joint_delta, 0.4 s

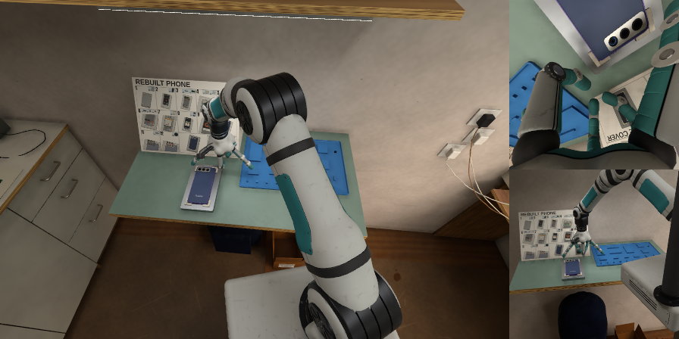R joints -17 50 83 -2 46 33, 662 185 48, 4 -1 -100, 97 -25 4, 26, tips 0 -21 133, 112 -36 129, 12 17 133, -13 16 133, -113 -36 129. Torso joints 818. Base. Camera 17 175 817, 60 -11 -80, -17 -99 0

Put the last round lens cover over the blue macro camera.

R594468554505481403501t500500500i499500500m500500500r500500500l500500500 B500500500
